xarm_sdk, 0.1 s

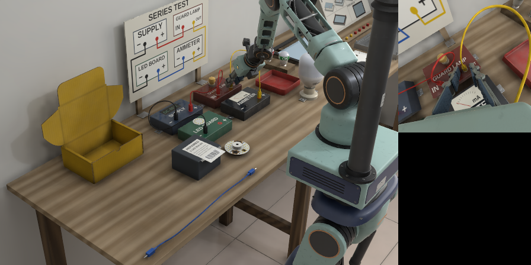R 661 -348 71, 60 -23 -76, -34 -94 1, 30. Base. Camera -503 1221 1090, 55 -64 -54, -76 -65 0
arm.set_servo_cartesian([661.0, -347.6, 71.0, 179.1, -40.2, -19.1])
arm.set_gripper_position(184)
base.move(0.0, 0.0, 0.0)

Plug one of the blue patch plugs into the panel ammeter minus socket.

arm.set_servo_cartesian([655.4, -345.8, 81.0, 179.0, -40.2, -19.1])
base.move(0.0, -0.1, 0.0)
